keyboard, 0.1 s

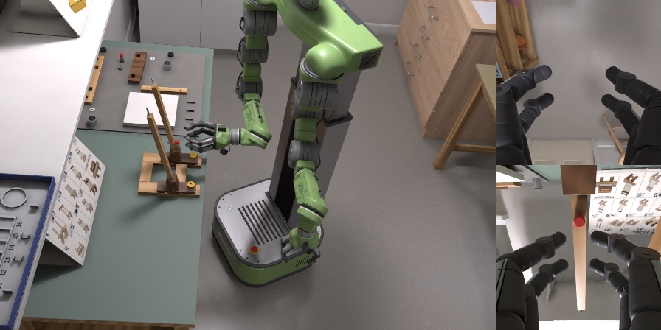R -69 1433 1353, -100 9 0, 0 0 -100, 26, tips 18 -21 146, 18 21 146, -18 21 146, -18 -21 146. L 319 1535 943, 0 100 0, 100 0 -3, 59, tips 19 38 146, 18 -38 146, -18 -38 146, -18 38 146. Base. Camera 1579, 7 76 65, 100 -10 0

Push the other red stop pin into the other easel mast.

R> a7 r11 w10 e2
